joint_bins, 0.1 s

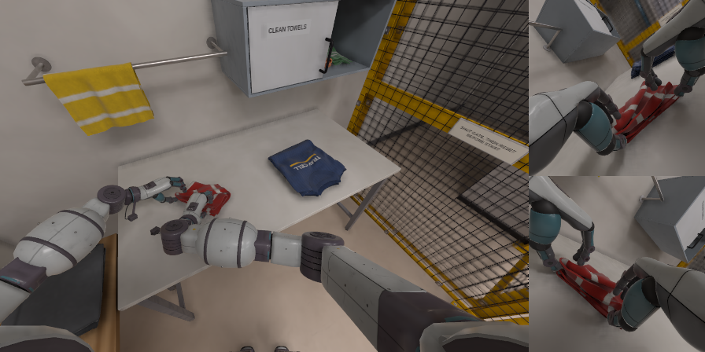R joints 47 -2 -85 85 -26 -94 92, 575 262 46, 44 -8 -90, 88 -17 45, 36, tips 21 30 153, 30 86 154, 6 86 154. L joints 16 53 -20 86 113 -35 -71, 645 401 49, 33 -30 -90, -66 61 -44, 36, tips 22 -30 153, 30 -86 154, 6 -86 154. Torso joints 561. Base. Head 0 48. Camera 117 0 760, 67 0 -74, 0 -100 0

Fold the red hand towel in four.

128 128 128 130 128 127 127 77 128 128 128 128 128 128 128 128 128 128 129 128 129 128 128 129 77 128 128 128 128 128 128 128 128 128 128 128 128 128 128 128
